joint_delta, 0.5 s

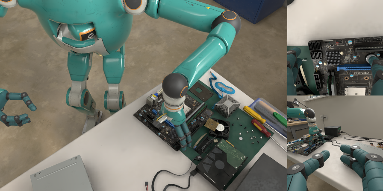R joints 57 59 -25 111 -56 34 -148, 528 -45 181, 23 97 -9, 97 -23 0, 20, tips 0 -19 146, 12 18 146, -12 18 147. L joints 56 90 -30 112 -97 84 -98, 464 394 30, 6 5 -100, -72 -69 -8, 126, tips 0 76 145, 12 -74 146, -12 -74 146. Torso joints 353. Camera 930 336 835, -61 -5 -79, -9 100 0

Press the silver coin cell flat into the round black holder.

R500500500500500500500501t500500500i500500500m500500500 L534511516517527541517499t500498501i500500500m500500500
